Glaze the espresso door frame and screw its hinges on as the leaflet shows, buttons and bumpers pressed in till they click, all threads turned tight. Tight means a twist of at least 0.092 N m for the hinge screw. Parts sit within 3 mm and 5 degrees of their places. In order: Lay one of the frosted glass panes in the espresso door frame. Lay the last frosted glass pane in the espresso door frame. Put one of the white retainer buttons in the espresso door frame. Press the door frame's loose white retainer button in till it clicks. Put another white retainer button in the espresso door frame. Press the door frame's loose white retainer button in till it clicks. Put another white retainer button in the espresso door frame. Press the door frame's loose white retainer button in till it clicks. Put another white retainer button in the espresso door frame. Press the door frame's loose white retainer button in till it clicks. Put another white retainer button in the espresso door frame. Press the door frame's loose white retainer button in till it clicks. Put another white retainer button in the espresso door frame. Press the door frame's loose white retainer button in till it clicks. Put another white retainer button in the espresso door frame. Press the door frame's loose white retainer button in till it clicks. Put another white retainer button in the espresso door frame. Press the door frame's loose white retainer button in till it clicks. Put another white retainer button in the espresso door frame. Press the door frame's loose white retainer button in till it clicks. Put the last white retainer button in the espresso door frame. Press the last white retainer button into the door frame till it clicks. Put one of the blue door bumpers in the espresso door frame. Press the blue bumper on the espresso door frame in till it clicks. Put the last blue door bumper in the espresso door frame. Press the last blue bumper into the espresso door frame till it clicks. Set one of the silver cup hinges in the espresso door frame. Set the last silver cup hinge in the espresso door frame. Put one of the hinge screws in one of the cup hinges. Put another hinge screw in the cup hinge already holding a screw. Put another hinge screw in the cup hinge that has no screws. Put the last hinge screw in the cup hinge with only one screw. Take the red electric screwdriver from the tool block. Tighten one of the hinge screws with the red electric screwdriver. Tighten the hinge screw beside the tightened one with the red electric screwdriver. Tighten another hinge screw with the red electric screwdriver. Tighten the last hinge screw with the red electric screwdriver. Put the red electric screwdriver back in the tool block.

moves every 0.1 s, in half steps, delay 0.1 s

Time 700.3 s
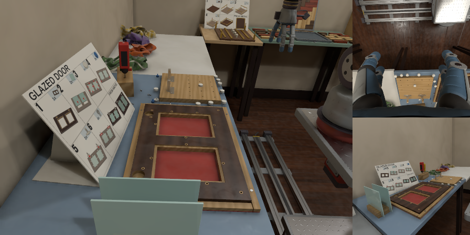C531 R619571541501600501499501400126t518426647i518574647m482574647r482426647e628456463

hold
R496492495t500504500i500496500m500496500r500504500
R492478487t500507500i500493500m500493500r500507500
R478474462t500510500i500490500m500490500r500510500
R458482431t500510500i500490500m500490500r500510500
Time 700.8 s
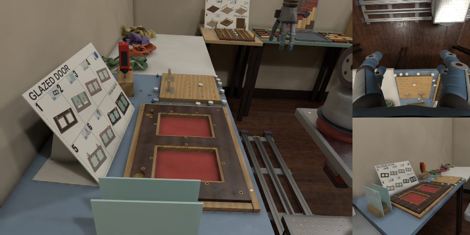C531 R618568539501600501499501400121t518432647i518568647m482568647r482432647e628455461

R443492408t500509500i500490500m500490500r500510500
R439496403t500507500i500489500m500489500r500511500
R440498401t500505500i500489500m500489500r500511500
R440500401t500505500i500489500m500489500r500511500
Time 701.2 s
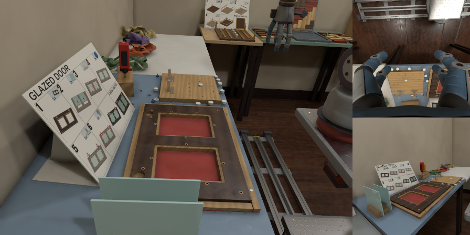C531 R606567521501600502499502400097t518443647i518555647m482555647r482445647e626450448

R439500400t500506500i500489500m500489500r500511500
R439500403t500507500i500489500m500489500r500511500
R440500401497498500500t500508500i500489500m500489500r500511500
R439502403t500509500i500489500m500489500r500511500
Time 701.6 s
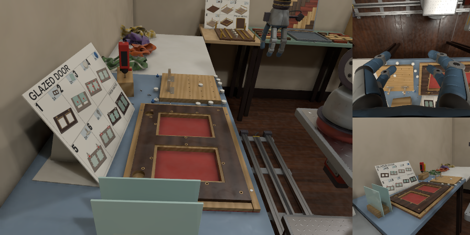C531 R593567501501600502499502400077t518450647i518542647m482542647r482458647e625447434

R439502403t500509500i500488500m500488500r500512500
R439502403t500509500i500488500m500488500r500512500
R439502403t500509500i500488500m500488500r500512500
R439502403t500509500i500488500m500488500r500512500
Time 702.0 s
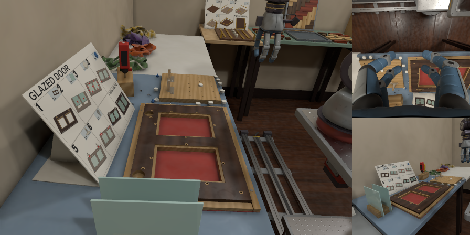C531 R580567481501600501500501400052t518461647i518529647m482529647r482471647e627446424

R439502403t500510500i500494500m500494500r500506500
R438504401499498502500t500511499i500495499m500495499r500505499
R438504401t500511499
R439502403t500504499i500493498m500493498r500507498
